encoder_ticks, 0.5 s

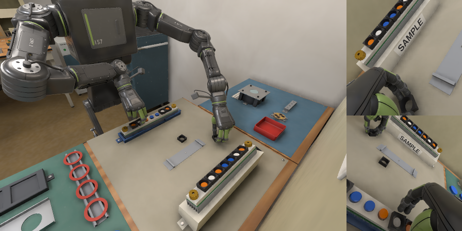R joints 74 22 -112 127 -153 93 -65, 350 -33 69, 0 1 -100, 100 -1 0, 31, tips 11 22 124, 24 66 124, 8 70 124, -10 42 56, -22 42 51. L joints 67 36 -91 68 68 -33 16, 615 188 16, 1 0 -100, -90 44 -1, 24, tips 14 -27 124, 23 -66 125, 5 -66 125, -10 -43 56, -22 -42 51. Torso joints 466. Base. Camera 870 -289 520, -60 52 -61, 65 76 1
2893,2300,779,3496,304,3104,1306,31,11,22,124,24,66,124,8,70,124,-10,42,56,-22,42,51,2813,2453,1008,2823,2816,1674,2228,24,14,-27,124,23,-66,125,5,-66,125,-10,-43,56,-22,-42,51,466,0,0,2048

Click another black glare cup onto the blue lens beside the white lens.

2900,2299,787,3506,317,3113,1306,41,15,19,124,24,75,125,6,74,126,-10,40,65,-21,40,58,2812,2453,1007,2822,2815,1675,2229,9,16,-56,114,22,-52,121,5,-52,119,-10,-43,55,-21,-42,51,467,0,0,2048
